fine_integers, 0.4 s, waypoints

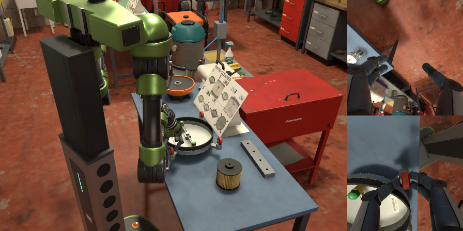R 260 -111 110, -7 4 -100, -91 41 8, 16, tips 0 -17 145, 12 16 147, -12 16 146. L 300 609 271, 13 8 -99, -42 91 2, 74, tips 0 46 146, 12 -45 147, -12 -45 146. Base. Camera -536 -1009 1099, 56 62 -55, 73 -68 -2
26017,-11133,11038,16804,-26023,-1116,1564,0,-1696,14510,1151,1581,14713,-1152,1574,14638,29987,60877,27065,-6415,29285,801,7417,0,4608,14573,1152,-4532,14670,-1151,-4506,14645,0,0,0

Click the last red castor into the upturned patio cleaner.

27549,-10151,14973,16654,-25789,-1623,4399,0,-3468,14517,1152,3464,14620,-1151,3315,14630,29973,60897,27029,-6415,29287,804,7469,0,4576,14545,1151,-4567,14671,-1152,-4540,14645,-1,-7,-1
